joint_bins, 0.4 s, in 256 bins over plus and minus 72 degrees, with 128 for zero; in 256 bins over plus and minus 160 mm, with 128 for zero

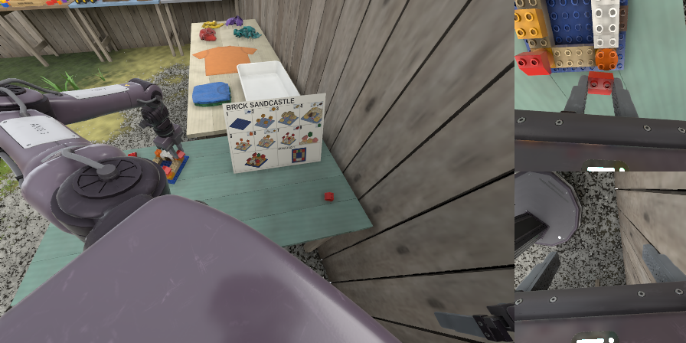R joints 159 67 -138 141 -84 28 110, 315 -265 286, 0 0 -100, 70 -71 0, 110. L joints 74 101 -97 84 -67 6 3, 274 636 78, 0 0 -100, 94 34 0, 30. Torso joints 701. Base. Head 39 55. Camera 108 47 660, 44 36 -82, 63 -78 0

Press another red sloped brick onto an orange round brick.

128 128 128 128 128 128 128 255 127 125 128 117 129 132 132 0 128 128 128 128 128 128
